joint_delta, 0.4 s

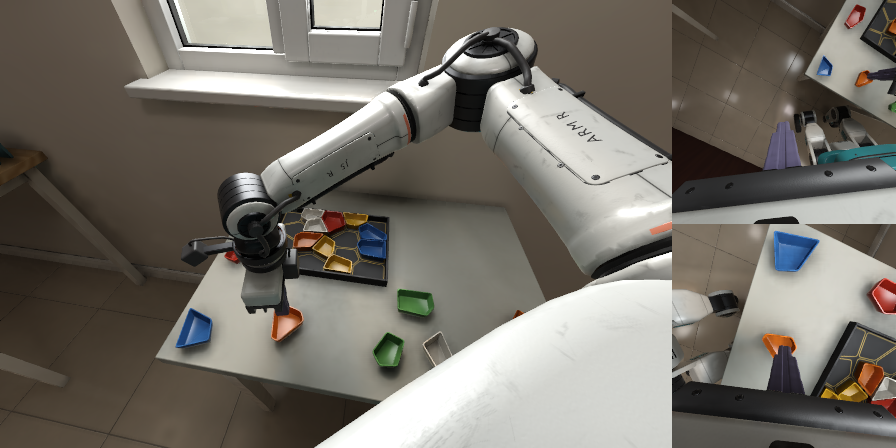R joints 101 20 -112 109 -86 70 20, 385 -51 59, 1 0 -100, 91 -41 0, 0. L joints -6 128 31 117 -47 90 -140, 326 297 321, 0 0 -100, 0 -100 0, 0. Torso joints 325. Base. Head -28 46. Camera 141 -38 516, 62 -33 -72, -47 -88 0

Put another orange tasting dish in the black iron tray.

R496496500502498497503500 L500500500500500500500501 B500500500
